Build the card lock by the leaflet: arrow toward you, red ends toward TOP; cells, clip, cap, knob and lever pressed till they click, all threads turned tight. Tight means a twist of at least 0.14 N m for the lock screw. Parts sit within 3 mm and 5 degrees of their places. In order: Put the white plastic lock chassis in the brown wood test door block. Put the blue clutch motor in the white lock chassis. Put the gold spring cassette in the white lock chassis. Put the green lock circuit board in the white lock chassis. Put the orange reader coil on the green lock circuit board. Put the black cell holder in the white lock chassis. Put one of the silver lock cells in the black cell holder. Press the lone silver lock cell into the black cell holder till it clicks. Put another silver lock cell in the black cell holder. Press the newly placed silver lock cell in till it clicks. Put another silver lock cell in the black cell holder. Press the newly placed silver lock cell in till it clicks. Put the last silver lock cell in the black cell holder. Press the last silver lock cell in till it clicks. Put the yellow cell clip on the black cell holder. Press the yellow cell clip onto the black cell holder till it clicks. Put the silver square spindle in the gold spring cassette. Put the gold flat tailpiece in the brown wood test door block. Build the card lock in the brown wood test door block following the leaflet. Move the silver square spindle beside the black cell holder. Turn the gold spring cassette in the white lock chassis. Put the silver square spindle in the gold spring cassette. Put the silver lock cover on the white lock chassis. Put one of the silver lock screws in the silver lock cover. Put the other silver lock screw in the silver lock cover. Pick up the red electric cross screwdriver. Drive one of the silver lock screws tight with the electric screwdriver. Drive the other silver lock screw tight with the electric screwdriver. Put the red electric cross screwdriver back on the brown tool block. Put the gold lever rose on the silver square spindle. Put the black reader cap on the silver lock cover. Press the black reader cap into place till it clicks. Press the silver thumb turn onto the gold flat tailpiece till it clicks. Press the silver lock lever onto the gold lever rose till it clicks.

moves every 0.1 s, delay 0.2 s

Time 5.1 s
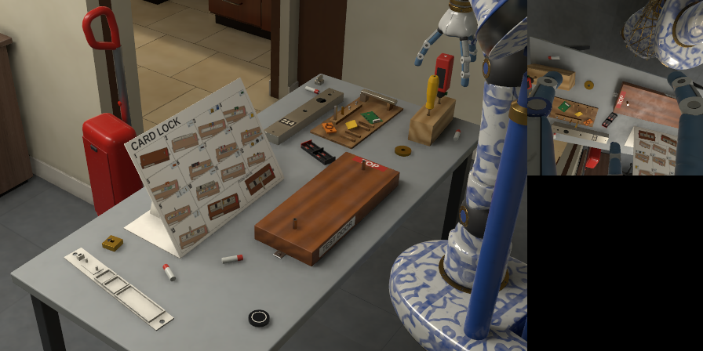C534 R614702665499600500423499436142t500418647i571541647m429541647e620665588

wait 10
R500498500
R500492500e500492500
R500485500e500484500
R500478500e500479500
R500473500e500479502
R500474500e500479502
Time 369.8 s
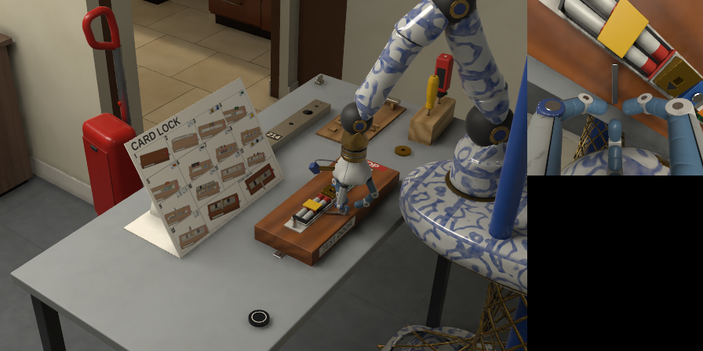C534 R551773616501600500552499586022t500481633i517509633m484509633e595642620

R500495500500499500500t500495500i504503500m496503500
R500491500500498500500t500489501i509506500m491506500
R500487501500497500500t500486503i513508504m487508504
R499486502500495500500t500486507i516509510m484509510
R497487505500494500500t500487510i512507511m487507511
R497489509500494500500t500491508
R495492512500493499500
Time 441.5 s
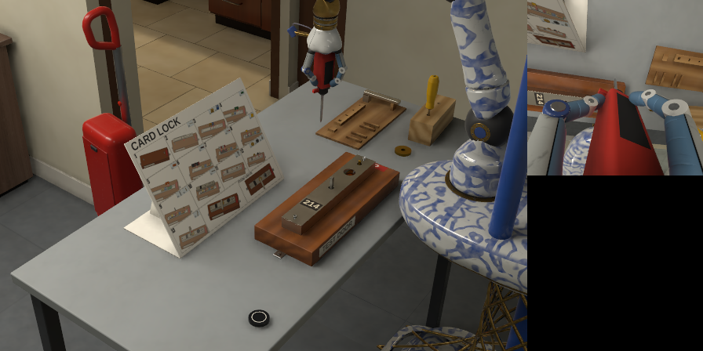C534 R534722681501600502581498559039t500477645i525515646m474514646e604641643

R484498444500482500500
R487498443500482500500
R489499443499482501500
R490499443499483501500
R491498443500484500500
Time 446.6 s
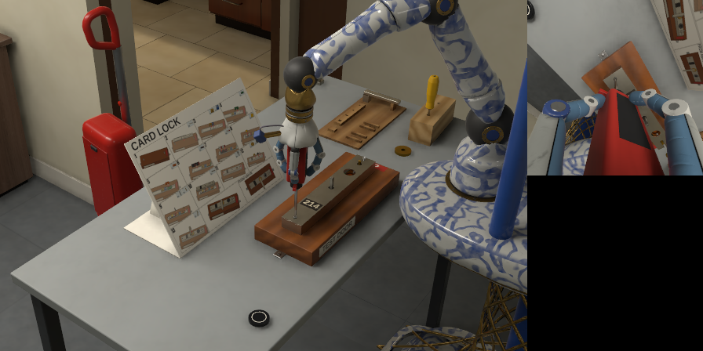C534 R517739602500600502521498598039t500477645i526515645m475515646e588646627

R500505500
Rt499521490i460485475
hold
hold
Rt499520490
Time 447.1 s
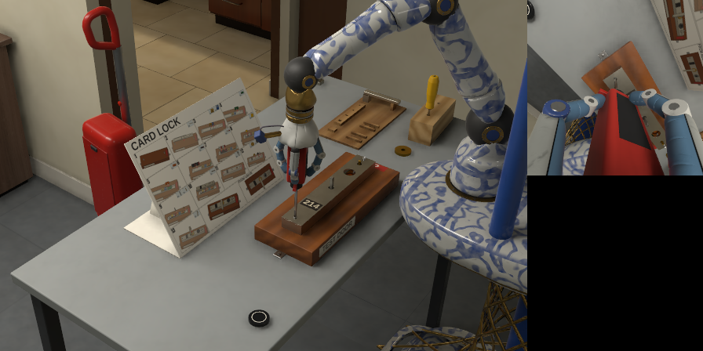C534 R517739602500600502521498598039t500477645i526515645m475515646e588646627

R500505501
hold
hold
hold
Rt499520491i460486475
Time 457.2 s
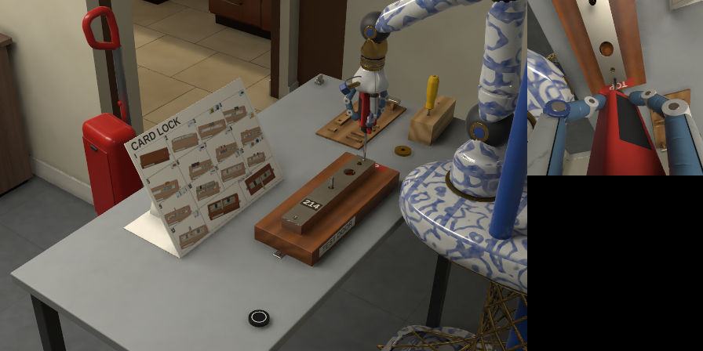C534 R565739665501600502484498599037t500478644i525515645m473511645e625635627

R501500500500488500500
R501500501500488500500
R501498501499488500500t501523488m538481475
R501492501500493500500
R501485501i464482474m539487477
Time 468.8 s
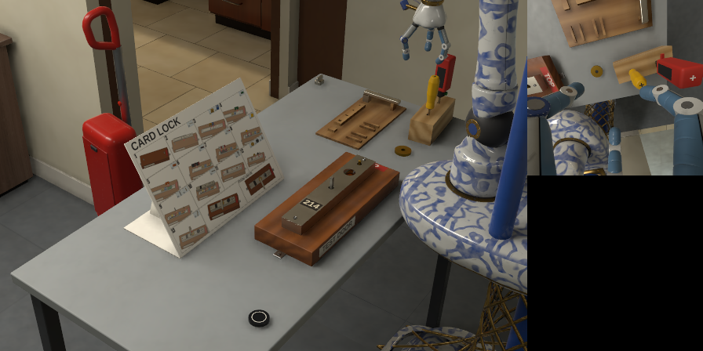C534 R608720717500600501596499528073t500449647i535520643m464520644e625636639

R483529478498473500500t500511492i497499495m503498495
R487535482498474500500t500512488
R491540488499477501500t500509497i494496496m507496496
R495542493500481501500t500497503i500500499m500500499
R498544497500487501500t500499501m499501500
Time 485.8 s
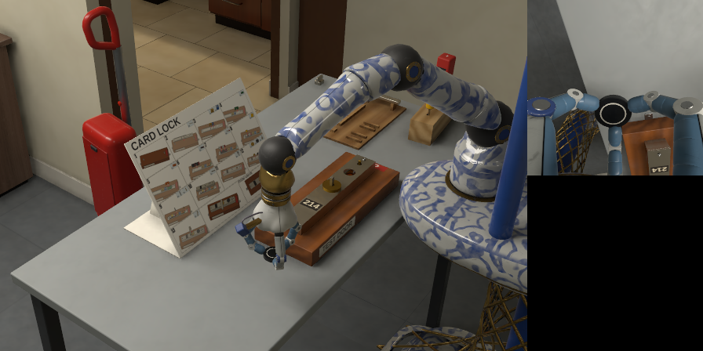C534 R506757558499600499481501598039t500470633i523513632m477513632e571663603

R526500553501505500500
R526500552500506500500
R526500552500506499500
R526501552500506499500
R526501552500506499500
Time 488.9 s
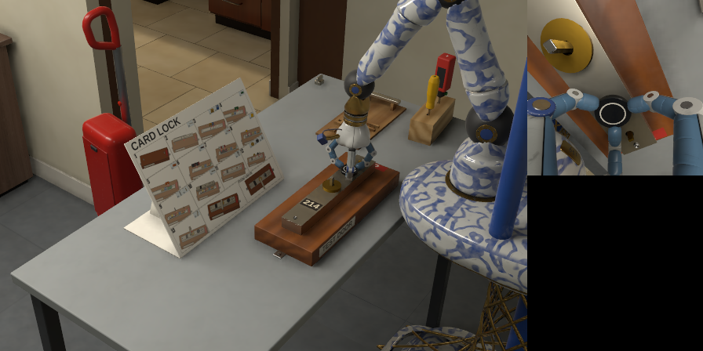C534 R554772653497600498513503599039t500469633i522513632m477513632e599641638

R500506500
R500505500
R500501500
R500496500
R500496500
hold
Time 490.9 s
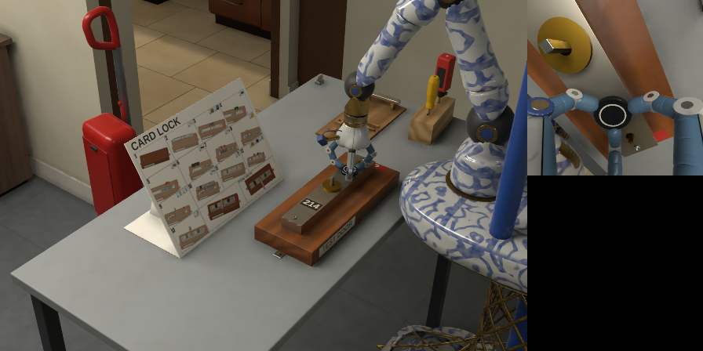C534 R554772653497600498513503599039t500469631i522513631m477513630e599642639

R500496500
hold
R500498500t500505497
hold
hold
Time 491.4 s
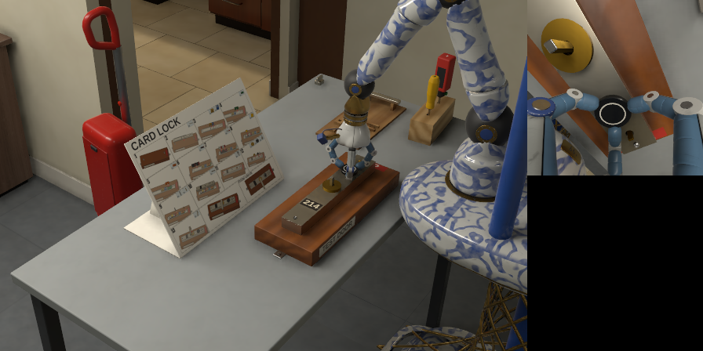C534 R554771653497600498513503599040t500469633i522513632m477513632e600641638

R500501500
Rt500503499i495497498m506497498
R500501500t500501499i498499499m502499499
Rt500500501i501500500m499500500
Rt500499501i501501500m499501500
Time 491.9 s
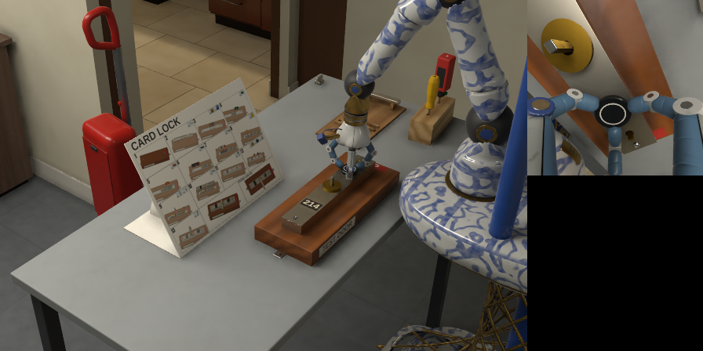C534 R554771653497600498513503599040t500469632i522513632m477513632e600641638

Rt500499503i502501500m499501500
Rt500498504i502501500m498501500
Rt500498503
Rt500497503
Rt500496502
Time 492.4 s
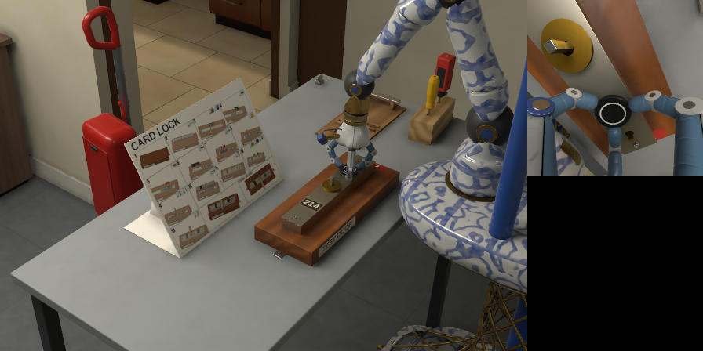C534 R554771653497600498513503599044t500468635i525514632m474514632e600641638

Rt500498500
Rt500497500
Rt500499497
Rt500498498
Ri501501500m499501500
Rt500501500i504502502m498502502
Rm497502502
Rt500502501i503502502m498501502
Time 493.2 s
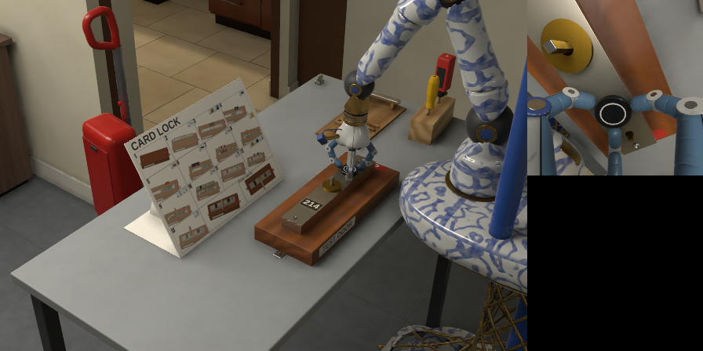C534 R554771653497600498513503599049t500465633i526515633m473515633e600641638

Rm498501502
Rt500500501
Rm497502502
R500499500m497502502
R500496499501500499500m496502503
R500492499501500498500t500503498i498499498m501499500
R499490499501500498500t500509498i493496498m508495498
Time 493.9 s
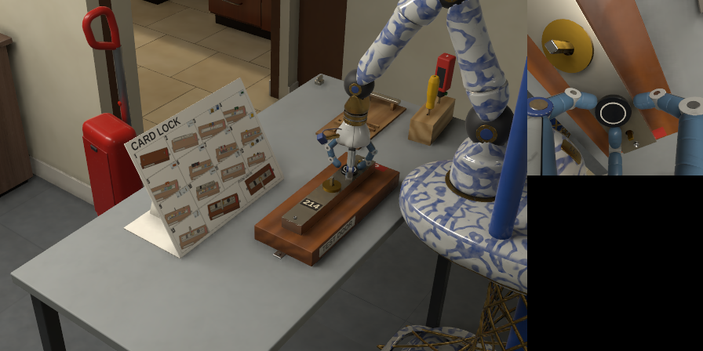C534 R554771652498600498513502599052t500467635i529517635m470517635e600641637

R499490499501500498500t500501500i499499500m502499500
R500494499t500501499i497498499m503499499
R500497500501500499500t500499499i496498499m500500498
Rt500507499i495497499m506497498
Rt500502500i495497500
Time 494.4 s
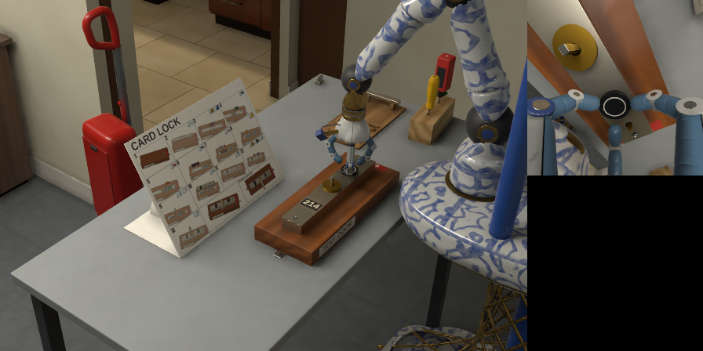C534 R554767652500600500513500599042t500471633i525514633m475515634e602640636

Rt500504500
Rt500501499i498499499m501499499
Rt500501500i498499500m502499500
R500501500t500503500i496497500m504497500
Rt500504500i496498500
R500501500t500504500i496498500m504497500
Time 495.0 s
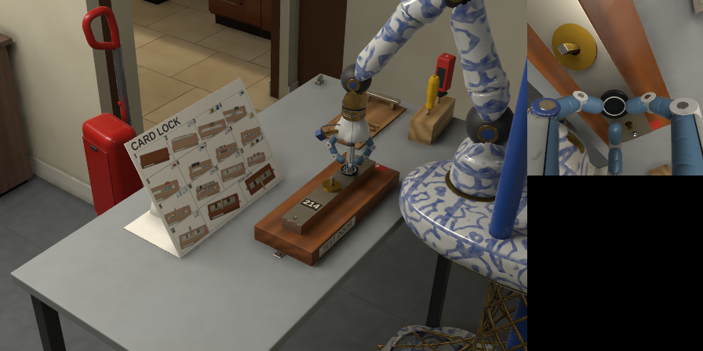C534 R554767652501600500513500599031t500476632i519511632m480512632e602640636

R500501499t500504500i495498500m504498500
R500502499t500504500i496498500m504498500
Rt500504500i496497500m504498500
R500501500t500504500i496497500m504498500
R501501500t500504500i496497500m504498500
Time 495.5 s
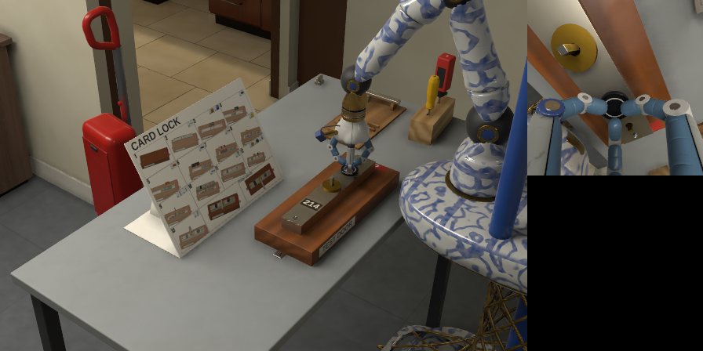C534 R554768652501600500513500599017t500482632i513508633m486508633e601640636

Rt500504500i495498500m504498500
R500502500499500500500t500504500i495498500m504497500
R500504500t500504500i495498500m504497500
R500506501t500505500i496497500m505497500
R500506500t500505500
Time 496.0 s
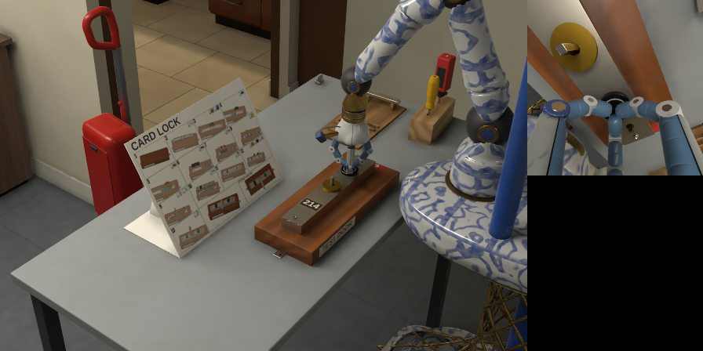C534 R554769652501600499513501599004t500488632i507504633m492505633e600641636

R500506500t500505500
R500508500i498499499m503500499
R500508500t500508494i488494491m512494491
Rt500515488i480489481m521489481
Rt500519484i475486473m525486474
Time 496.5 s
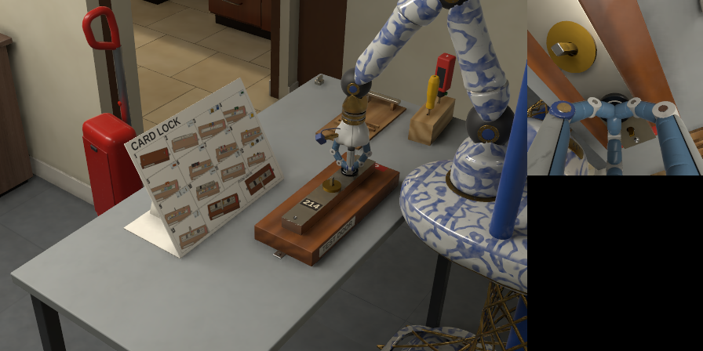C534 R554770652500600499513501599000t500492633i506503633m492504633e599641637

R500506500t500517486i477486476m524488477
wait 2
R500503500
R500501500i477487477m523488478
R500498500t500509491i485491485m516492485
R500496500t500495499i501501496m500502496
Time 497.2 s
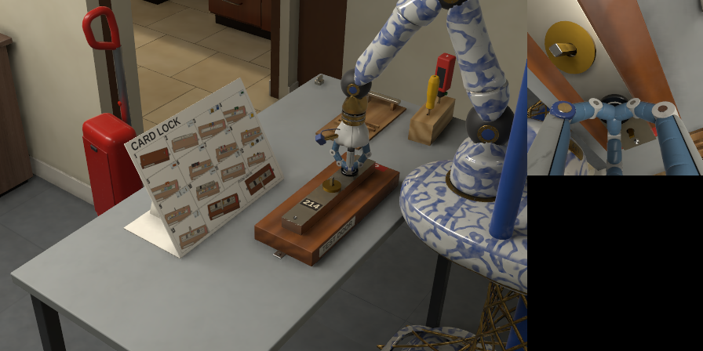C534 R554770652500600499513501599000t500493631i505503631m494502631e599641637

R500494500t500485501i514508501m488509501
R500493500t500485502i515509502m486510502
R500493500
R500495500i506504501
R500497500
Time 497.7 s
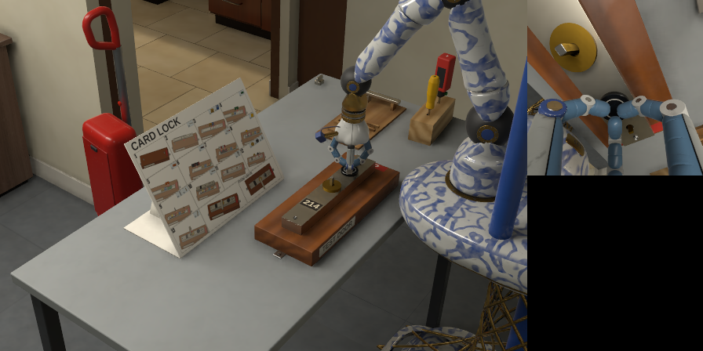C534 R554768652501600499513501599023t500479632i516509632m484509632e602640636

hold
hold
hold
R500492500
R501486500
R501489500
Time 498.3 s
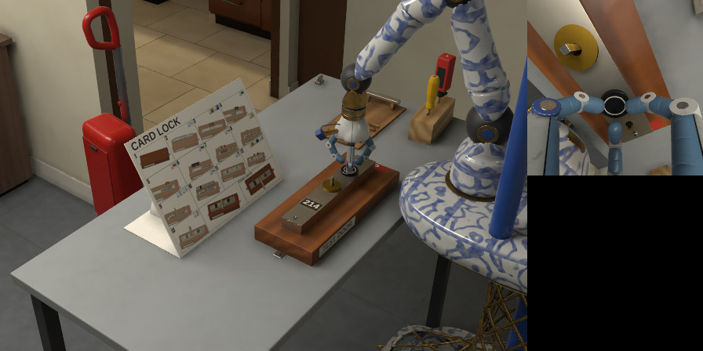C534 R554766652501600499513501599030t500477633i520511632m480512633e603640635

hold
hold
R500500500
hold
B499497500
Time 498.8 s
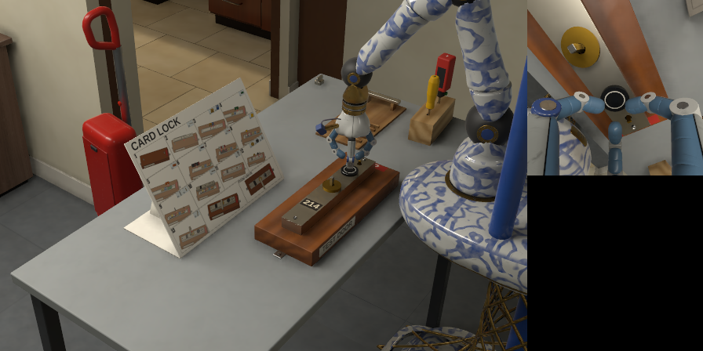C534 R554763652501600499513501599030t500477633i520511632m480512633e605639634

B498493501
B496488501
B494483501
B492478502
B491473502
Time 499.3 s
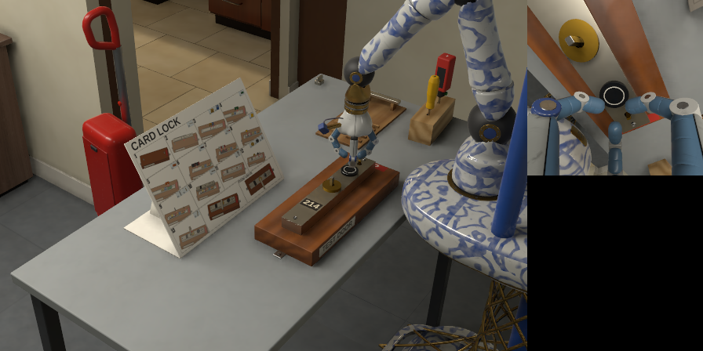C534 R557763654501600499512501599030t500477633i520511632m480512633e609639637

B489468502
B488464503
B487460503
B486456503
B484454504
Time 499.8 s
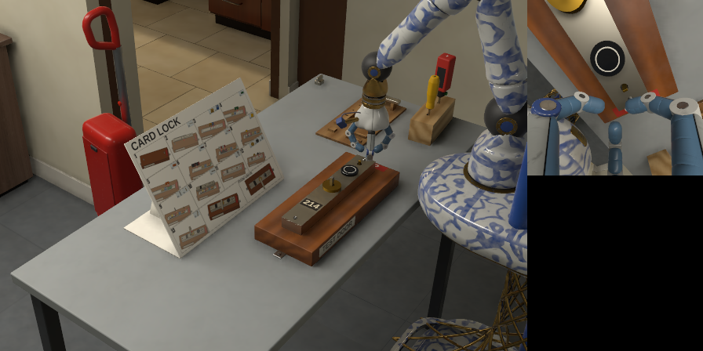C534 R571763662501600499512501599030t500477633i520511632m480512633e624639647

B483451504
B483450504
B483448504
B482446504
B482446504
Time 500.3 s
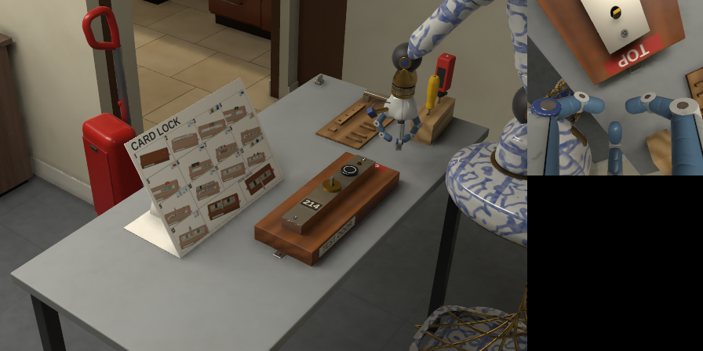C534 R592763676501600499510501599030t500477633i520511632m480512633e645639662

B482447504
B482447504
B483448504
B483449504
B484452504
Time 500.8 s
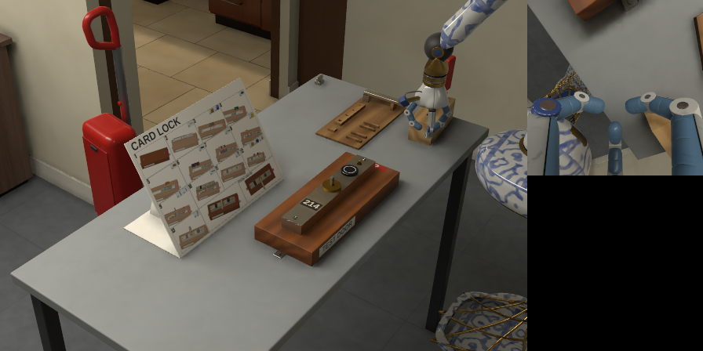C534 R615763692501600499509501600030t500477633i520511632m480512633e669639678

B485455503
B486458503
B487461503
B488466503
B490470502
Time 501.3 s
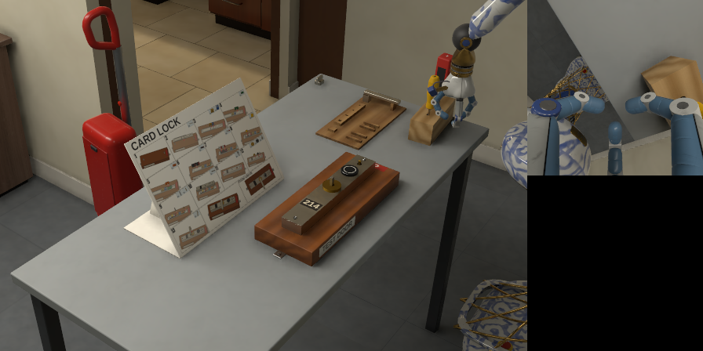C534 R635763706501600499508501600030t500477633i520511632m480512633e688639692

B491474502
B493479502
B495484501
B497490500
B498494500
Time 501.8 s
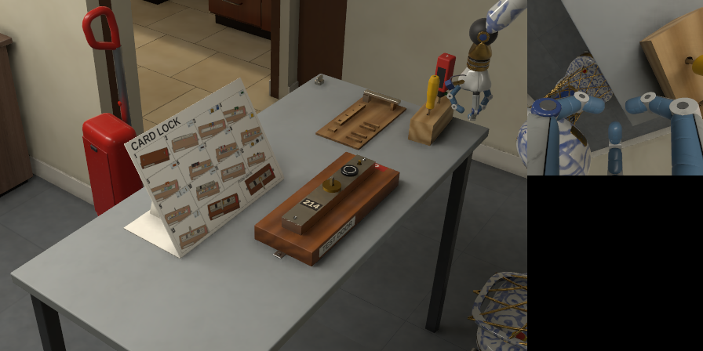C534 R647763714501600499507501600030t500477633i520511632m480512633e699639700

B499497503
B500495508
B501491515
B501486523
B502482530
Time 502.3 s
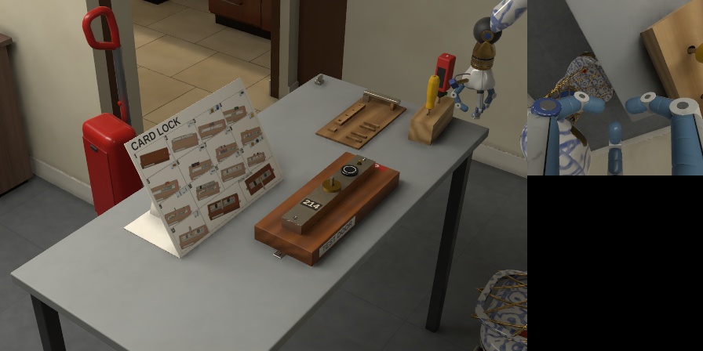C534 R648763714501600499505501600030t500477633i520511632m480512633e700639701

B502478538
B503474544
B503469551
B504465557
B505462562
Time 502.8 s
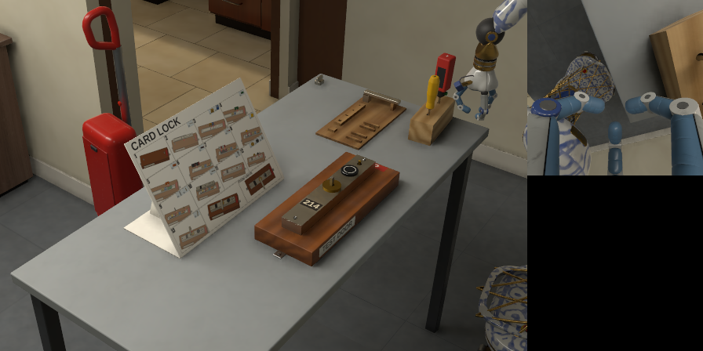C534 R650763712501600499490501600030t500477633i520511632m480512633e704639707

B505459567
B506455573
B506452578
B507451581
B507449584
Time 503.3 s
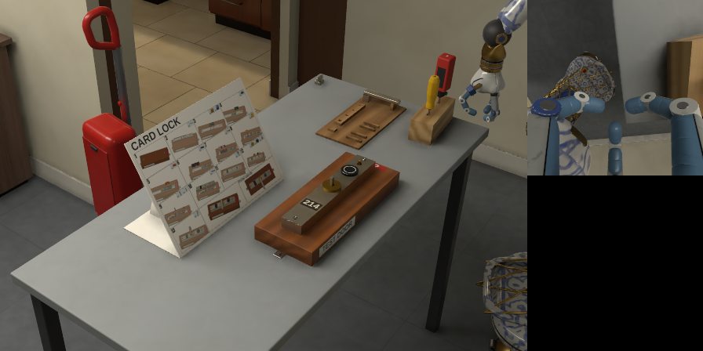C534 R655763711501600500469501595030t500477633i520511632m480512633e708639718

B507449584
B507447587
B508446588
B508446588
B508447587
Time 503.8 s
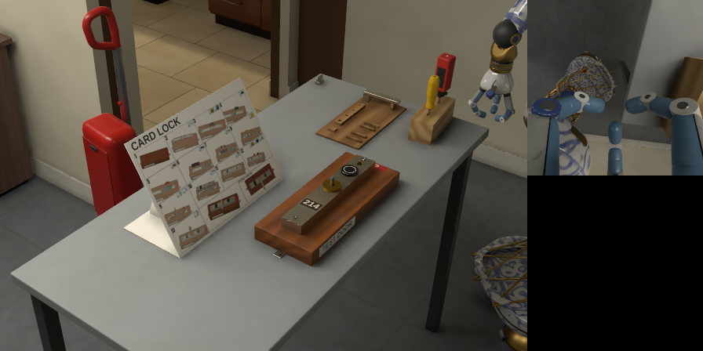C534 R661763709501600500439501579030t500477633i520511632m480512633e709639733

B507448586
B507448585
B507449583
B507452579
B506454577
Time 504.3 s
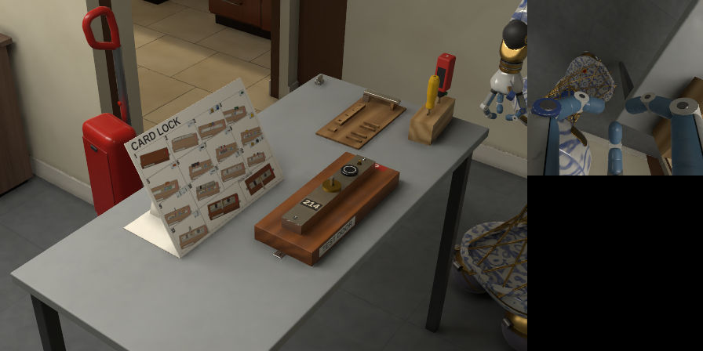C534 R667763710501600500418501557030t500477633i520511632m480512633e706639747

B506457571
B505459567
B504462561
B504466556
B504469550
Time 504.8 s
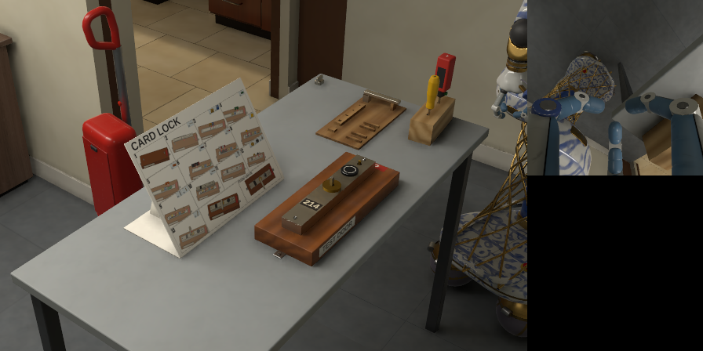C534 R671763712501600500407501536030t500477633i520511632m480512633e700639758

B503474543
B502478536
B501483529
B501487521
B501492513
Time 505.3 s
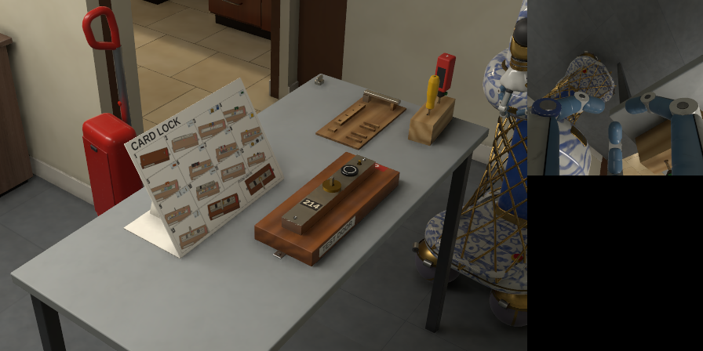C534 R674763714501600501402501521030t500477633i520511632m480512633e695639763

hold
hold
hold
R500487500t500502499i499499499m501499499
R499472501t500506497i494496496m506496496
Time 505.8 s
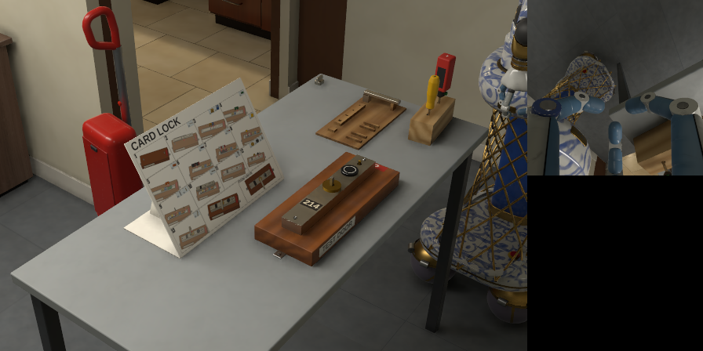C534 R675763714501600501402501518030t500477633i520511632m480512633e695639764

R498459505t500503499i498499499m502499499
R494454512500498500500t500506497i493496496m507496496
R487458524501493500500t500498502i502501503m499501503
R480467536501488500500t500501500i497499500m503498500
R475480545501484500500t500497502i503502503m497502503
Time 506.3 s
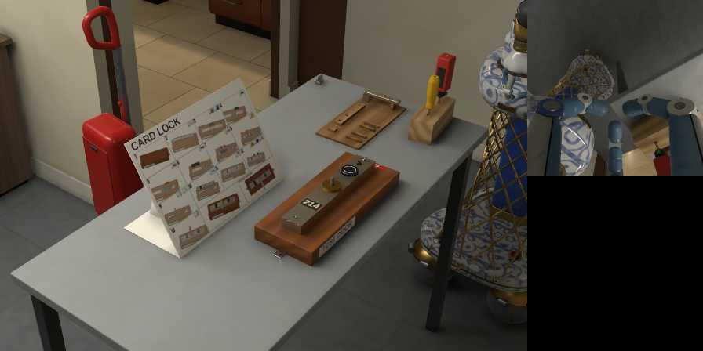C534 R672744719501600500401501514018t500482630i515508630m485508630e701635780

R473489549501482500500t500498501
R472495551501479500500
R472498552502477500500
R471500552502475501500
R470501551501474501500
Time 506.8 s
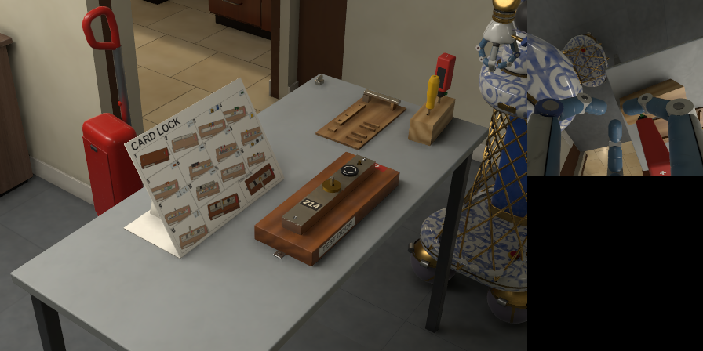C534 R660737741501600499401501484025t500479632i517510632m483510633e707635796

R469501550501473500500
R467500550502472500500
R465500547502471501500
R463501545501470501500
R461501542501470501500
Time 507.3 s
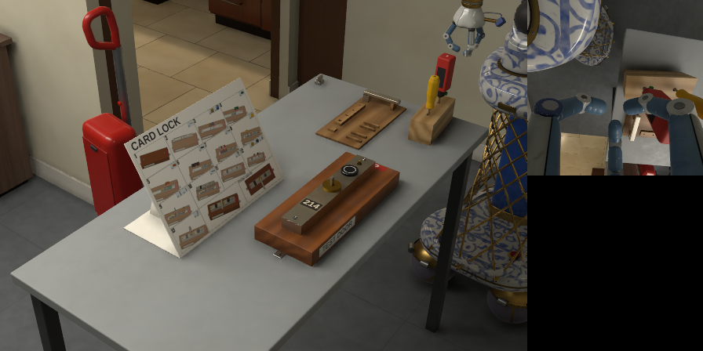C534 R644738767501600500420500441025t500479632i517510632m482510633e707635799

R459500538501471501500
R458500534502471501500
R457500531502471501500
R454500528501471501500
R452500527501471501500
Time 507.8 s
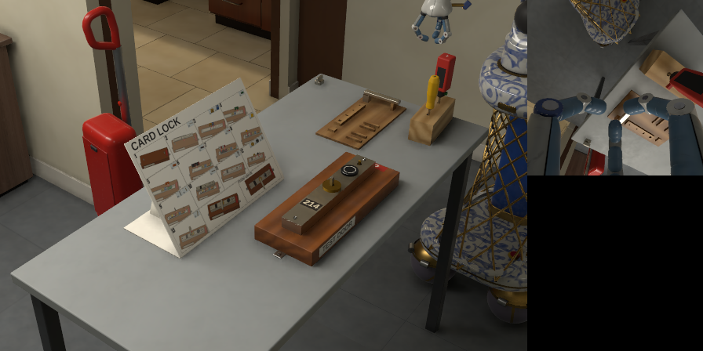C534 R624737787500600500461500408025t500479632i517510632m482510633e693635786

R448501526501470501500
R446501523500470501500
R445501520500470501500
R444500518500471501500
R443500516500472501500
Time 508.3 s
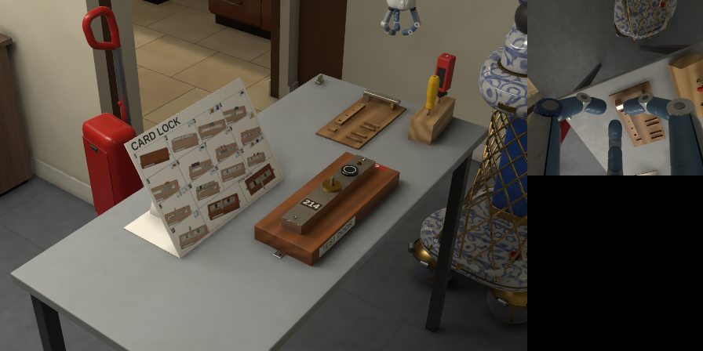C534 R598737799501600500512500401025t500479632i517510632m482510633e667645775

R443501515500473501500
R444503514500475502500
R446506513500477502500
R449511513500479501500
R453517512500481501500
